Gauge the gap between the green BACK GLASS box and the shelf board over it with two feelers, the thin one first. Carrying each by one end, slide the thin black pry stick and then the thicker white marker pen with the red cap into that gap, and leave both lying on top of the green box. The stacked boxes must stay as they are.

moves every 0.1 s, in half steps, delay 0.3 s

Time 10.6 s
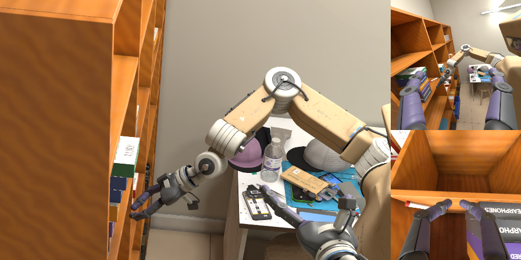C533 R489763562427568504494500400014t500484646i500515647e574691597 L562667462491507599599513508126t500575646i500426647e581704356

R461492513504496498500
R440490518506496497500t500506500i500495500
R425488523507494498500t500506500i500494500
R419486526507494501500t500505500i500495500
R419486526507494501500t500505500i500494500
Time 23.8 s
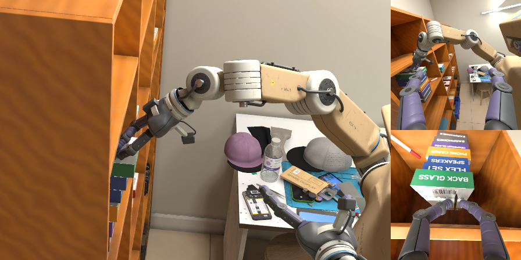C533 R480693527430572502497500400013t500485646i500514646e579662544 L562667462491507599599513508126t500575646i500426647e581704356

hold
R520488502
R537478501
R550478502
R558484504i500499500
R567500515501498499500t500505499i500493498
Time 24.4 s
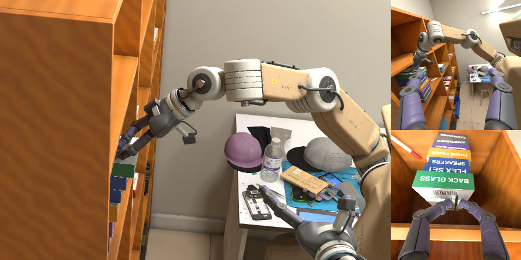C533 R481693527430572502497500400013t500484646i500514646e579661546 L562667462491507599599513508126t500575646i500426647e581704356

R567516531503494497500t500501500i500499500
R546538553507490495500t500506498i500491497e516494583
R520558570508488494500t500499501i500502501e504510579
R506568576508488494500e495522579
R502568575508486494500t500498501e495528574
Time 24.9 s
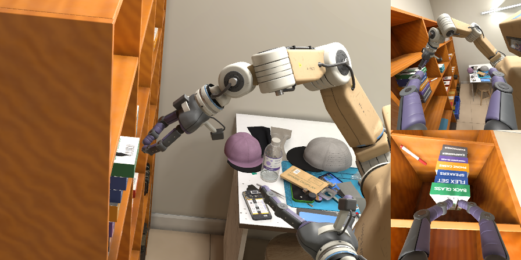C533 R496691529430571502499501400007t500487645i500511646e587653561 L562667462491507599599513508126t500575646i500426647e581704356

R502564575510486495500
R503566576508486497500
R501564576508486497500
R496566575510488495500
R493564575510488495500
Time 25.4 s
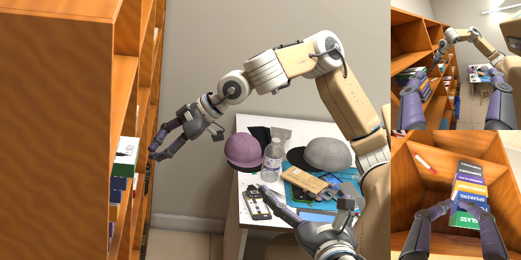C533 R498709548433574500511510401009t500487646i500512646e588658582 L562667462491507599599513508126t500575646i500426647e581704356

R491564575508486497500
R489564574508486497500
R489564574508488497500e495552538
R489560571510488498500e490560537
R490554564508488500500
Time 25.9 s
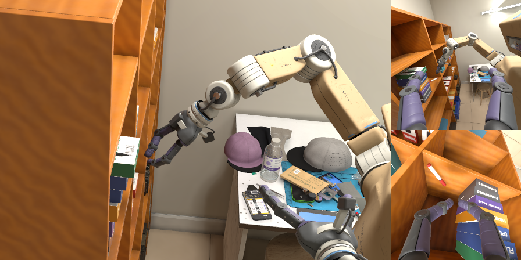C533 R496727569436577498524517404009t500487646i500513646e589669598 L562667463491507599599513508126t500575646i500426647e581704356

R494542548506492500500
R497526530504496498500
R501510514503498500500
hold
hold
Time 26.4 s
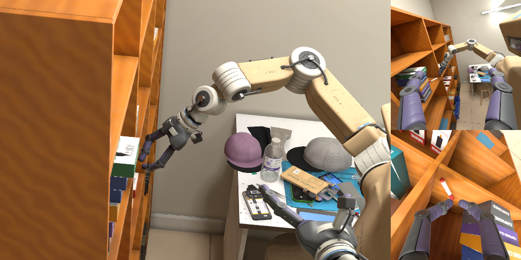C533 R493743586438578496534523409009t500487646i500513646e588682608 L562667463491507599599513508126t500575646i500426647e581704356

hold
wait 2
R501498499
R500496494
hold
hold
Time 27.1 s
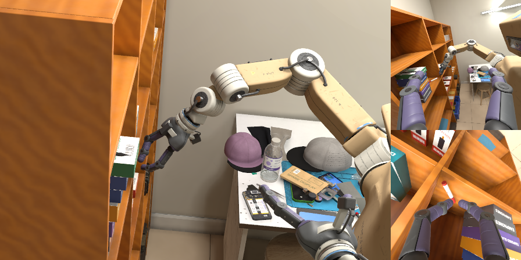C533 R493745588438578497535524410009t500487646i500513646e588683608 L562667463491507599599513508126t500575646i500426647e581704356

hold
R485506502i500499500
R462518503t500504499i500494498
R441528503t500501500i500499500
R427534503500500500500t500505498i500493497
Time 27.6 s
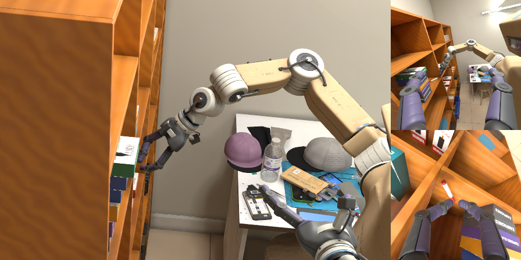C533 R492745587438578497535524410009t500487646i500513646e588683607 L562667463491507599599513508126t500575646i500426647e581704356

R424534503t500499500i500501500
R427534503t500500501i500502501
R448532501t500498501i500503502
R470530500
R487528502
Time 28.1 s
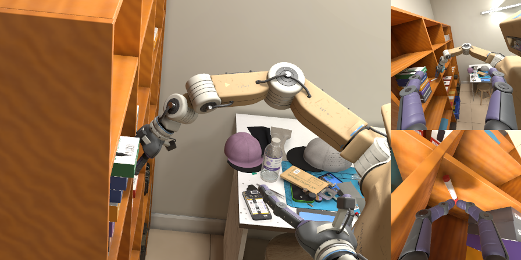C533 R475753589439579496536523410001t500490645i500508645e574689596 L562667463491507599599513508126t500575646i500426647e581704356

R497526503
R501514501
hold
hold
Rt500499500i500495500
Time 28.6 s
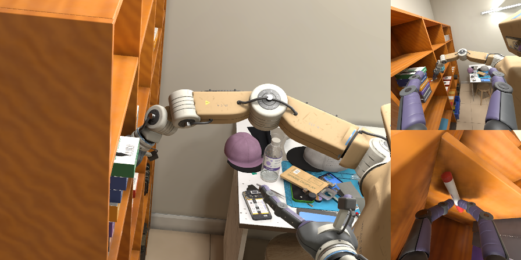C533 R466762589439579496536524410006t500488646i500511647e566698587 L562667462491507599599513508126t500575646i500426647e581704356

hold
Ri500495500
Rt500502500i500497499
Rt500506498i500494496
Ri500494496
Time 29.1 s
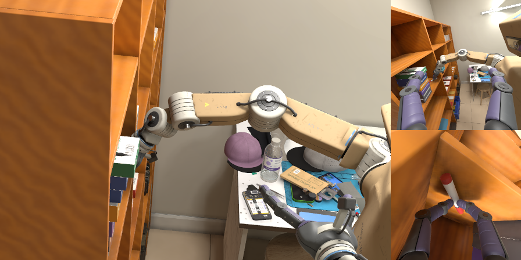C533 R466762589438579497536524410004t500487646i500508647e566699587 L562667463491507599599513508126t500575646i500426647e581704356

R507498498t500506498i500492497
R509498484500504500500
R511498470500510500500i500494498
R512500460500512500500
R514500458500512500500
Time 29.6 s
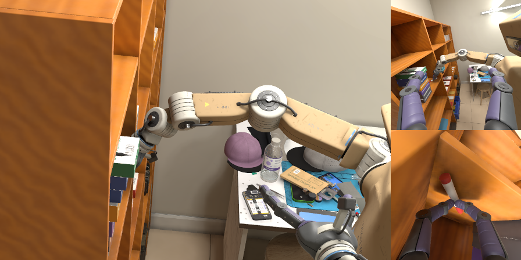C533 R466762589438579497536524410000t500489645i500505645e566698587 L562667462491507599599513508126t500575646i500426647e581704356

R514500456499512499500
R512500457499512499500
R511500461500512500500
R511500467500510500500
R512492484497504500500t500501499i500501499
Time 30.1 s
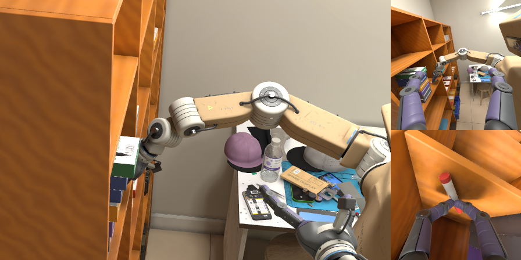C533 R468762580438578503526524407000t500489646i500504645e566696586 L562667463491507599599513508126t500575646i500426647e581704356

R515484498492498500500t500493500i500512501
R520486513483492504500t500487501i500519502
R526492521479486505500
R532496524475484507500i500511501
R532496524472484507500
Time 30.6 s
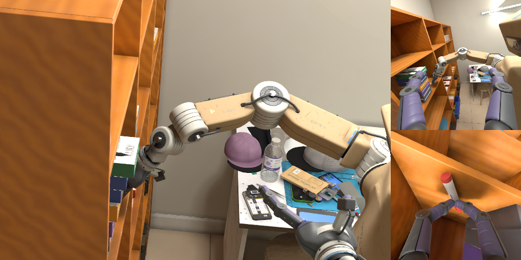C533 R470761573438578505521522405000t500489645i500506645e566694586 L562667462491507599599513508126t500575646i500426647e581704356

R528496520476486505500
R522496515483488504500
hold
hold
R504496498
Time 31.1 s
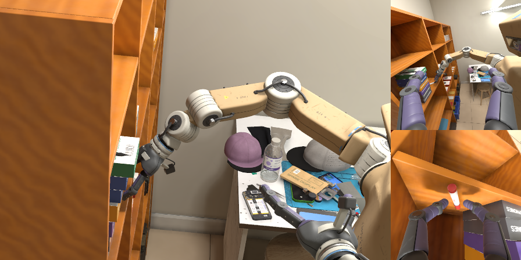C533 R477760578435574483531505405029t500477646i500522647e577698604 L562667463491507599599513508126t500575646i500426647e581704356

hold
R504498501499498501500
R500508506499488501500
R496518507499480501500
R496520507500484500500
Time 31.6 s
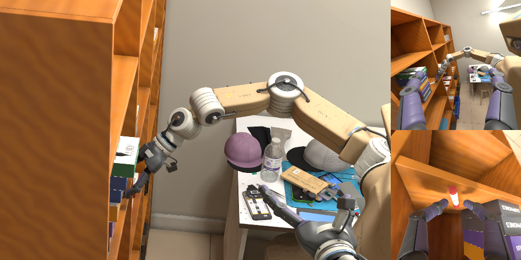C533 R478760579435572476535500406029t500477646i500523647e579699606 L562667463491507599599513508126t500575646i500426647e581704356

R499516504500492500500
R503508503
hold
hold
R504496498t500506500i500494500
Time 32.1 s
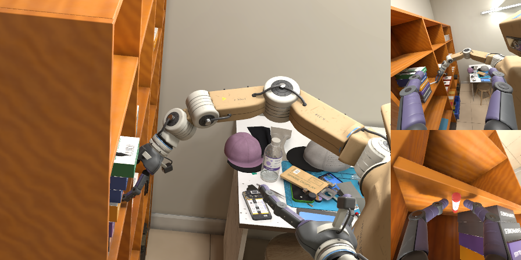C533 R477764580438572468545500411029t500477646i500523647e577702605 L562667463491507599599513508126t500575646i500426647e581704356

hold
Rt500506500i500494500
Rt500506500i500494500
Rt500506500i500494500
Rt500506500i500494500
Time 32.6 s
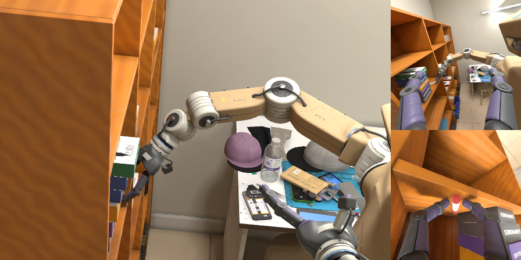C533 R477765580438572468545500411022t500481646i500519647e577702605 L562667463491507599599513508126t500575646i500426647e581704356

Rt500505498i500492497
Rt500514493i500478489
Rt500522487i500467480
Rt500524487i500465479
Rt500524487i500465479
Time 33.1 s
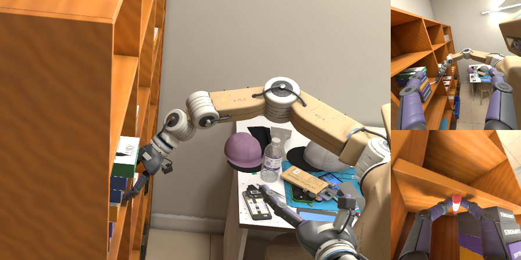C533 R477764580438572468545500411013t500486647i500516648e577702605 L562667463491507599599513508126t500575646i500426647e581704356

hold
hold
R510480501
R518464501
R534454493500502500500
R547450481500506500500
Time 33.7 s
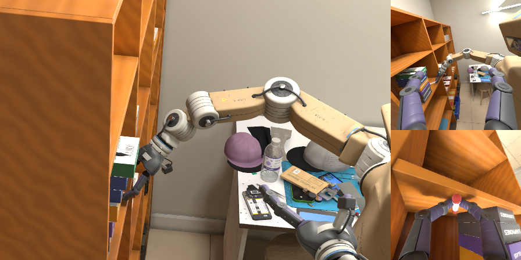C533 R477765580438572468545500411009t500488646i500513646e577702605 L562667463491507599599513508126t500575646i500426647e581704356

R561444469500510500500
R572438460500512500500
R579436455500512500500
R579438455499514499500e533464511
R577438457499514499500e527460503
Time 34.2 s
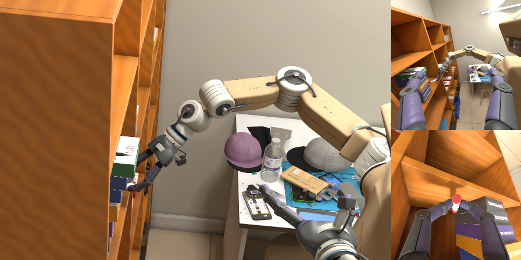C533 R487753577436571471541500409009t500488646i500513646e586696612 L562667463491507599599513508126t500575646i500426647e581704356

R576438456500512500500e520460496
R573434453500512500500
R570428450500514497500
R561426448500516497500
R551422444500518500500e498420446
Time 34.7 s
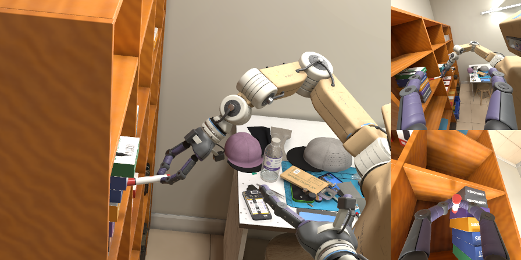C533 R507737565432571479529500404009t500488646i500513646e596687615 L562667463491507599599513508126t500575646i500426647e581704356

R541418443500520500500e507406430
R534412442500520497500e516400417
R524410441500520497500e520408410
R519408441500520500500e518422406
R515414446500518500500e516440409
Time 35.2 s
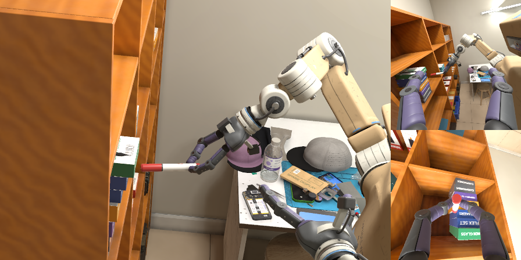C533 R522717552429570490514500401009t500488646i500513646e598668604 L562667463491507599599513508126t500575646i500426647e581704356

R509422451500516500500e524448411
R493442469500512503500e517466431
R483464489
R486482501
hold
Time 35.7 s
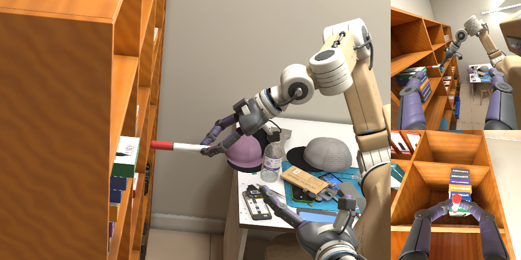C533 R526694537429571502496500400009t500488646i500513646e604648580 L562667462491507599599513508126t500575646i500426647e581704356

R503498506500500500500
hold
hold
hold
hold
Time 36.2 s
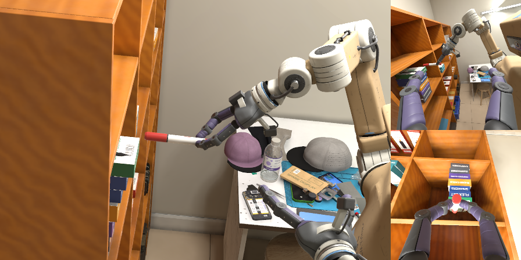C533 R523689535429570504494500400009t500488646i500513646e604646575 L562667463491507599599513508126t500575646i500426647e581704356

hold
R502498507
R503498506
hold
hold
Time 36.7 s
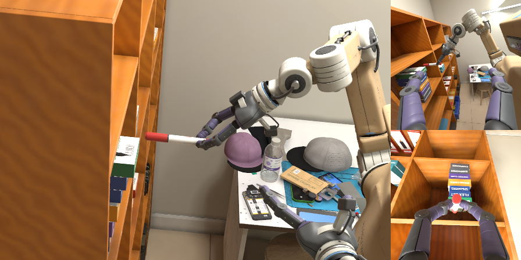C533 R523689535429570504494500400009t500488646i500513646e604646575 L562667462491507599599513508126t500575646i500426647e581704356

R483500504
R461502505499498499500
R441502505
R429500506
R427498506
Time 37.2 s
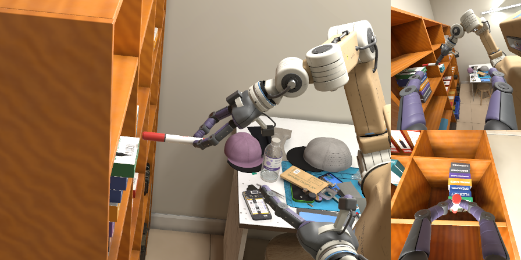C533 R520690535429571504494500400009t500488646i500513646e603646575 L563667462491507599599513508126t500575646i500426647e581704356

R429496506
R428496507
R428498507
R434500507
R441500505
